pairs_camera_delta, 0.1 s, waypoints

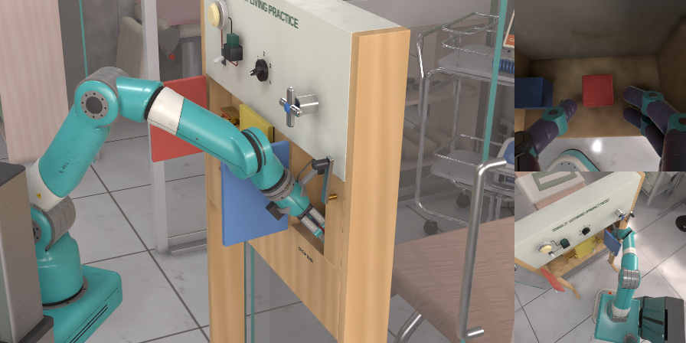R 114 104 1557, 58 59 56, 42 38 -83, 37, tips 0 -26 122, 10 25 123, -10 25 123. Camera 1766, 0 -91 -42

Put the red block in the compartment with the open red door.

position x=+11 y=+0 z=+6 rotation rx=-0.1 ry=-0.2 rz=+0.4 grip=+1 thumb thumb_x=+0 thumb_y=+1 thumb_z=+0 index index_x=+0 index_y=+0 index_z=+0 middle middle_x=+0 middle_y=-1 middle_z=+0
